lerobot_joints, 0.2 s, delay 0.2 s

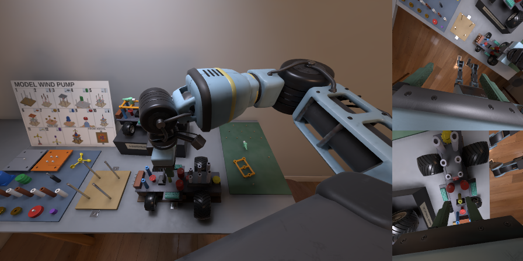R joints 121 20 -93 109 -86 87 17, 423 -32 161, -1 0 -100, -95 32 0, 38. L joints 158 46 -84 105 -50 115 -110, 367 226 464, 0 0 -100, 0 -100 0, 110. Torso joints 407. Base. Head -20 45. Camera 190 -27 535, 67 -24 -71, -34 -94 0
{"right_j1.pos": 121.1, "right_j2.pos": 20.1, "right_j3.pos": -93.3, "right_j4.pos": 108.6, "right_j5.pos": -86.2, "right_j6.pos": 87.0, "right_j7.pos": 16.9, "right_grip.pos": 34, "left_j1.pos": 157.7, "left_j2.pos": 46.2, "left_j3.pos": -83.7, "left_j4.pos": 105.2, "left_j5.pos": -50.1, "left_j6.pos": 114.6, "left_j7.pos": -110.3, "left_grip.pos": 100, "t1.pos": 407.2, "forward.pos": 0.0, "left.pos": 0.0, "turn_left.pos": 0.0, "pan.pos": -20.0, "tilt.pos": 45.0}

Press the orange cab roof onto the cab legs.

{"right_j1.pos": 124.2, "right_j2.pos": 35.2, "right_j3.pos": -92.0, "right_j4.pos": 118.2, "right_j5.pos": -83.3, "right_j6.pos": 89.2, "right_j7.pos": 6.8, "right_grip.pos": 90, "left_j1.pos": 157.7, "left_j2.pos": 46.2, "left_j3.pos": -83.6, "left_j4.pos": 105.1, "left_j5.pos": -50.0, "left_j6.pos": 114.6, "left_j7.pos": -110.3, "left_grip.pos": 100, "t1.pos": 406.8, "forward.pos": 0.1, "left.pos": 0.0, "turn_left.pos": 0.0, "pan.pos": -19.9, "tilt.pos": 44.9}
